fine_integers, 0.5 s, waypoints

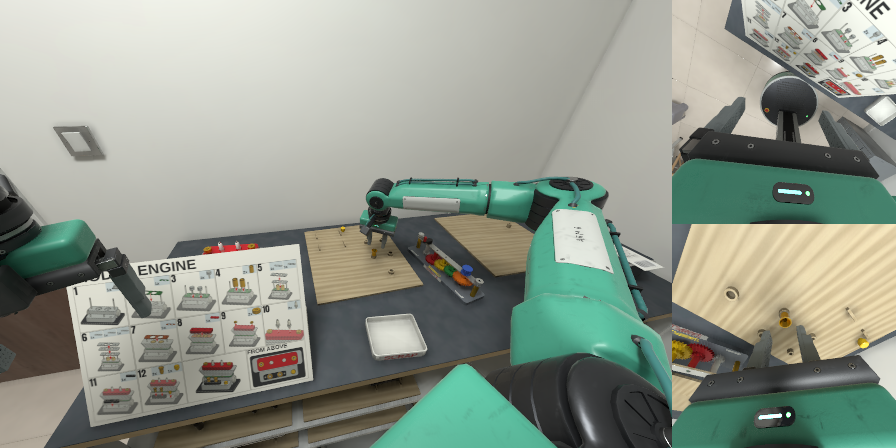R 576 -494 78, 13 -16 -98, 82 57 2, 37. L 411 122 317, 0 0 -100, 0 -100 0, 110. Base. Head -32 33. Camera 130 -49 557, 71 -44 -55, -53 -85 0
57567,-49391,7779,13640,26154,-1196,3715,41092,12235,31736,-31398,-4,14,11000,0,0,0,-5596,5765

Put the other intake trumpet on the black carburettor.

57712,-49087,4482,13747,26159,-1420,3715,41073,12226,31740,-31405,-4,20,11000,0,6,1,-5598,5767
